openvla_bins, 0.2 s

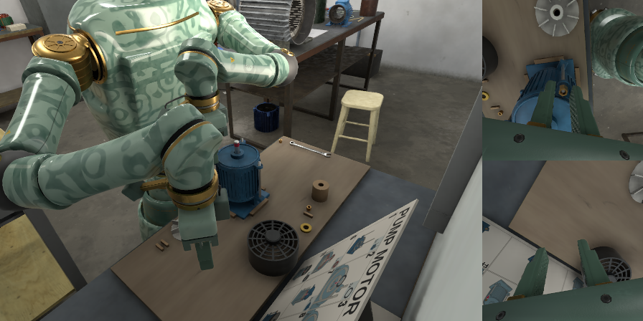R -58 145 492, 5 81 59, -17 -57 80, 39. L -69 -11 684, 6 81 58, -48 -49 73, 20. Base. Camera 553, -5 -81 -58

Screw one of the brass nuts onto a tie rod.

128 128 128 128 128 128 90 128 128 128 128 128 128 41 128 128 128
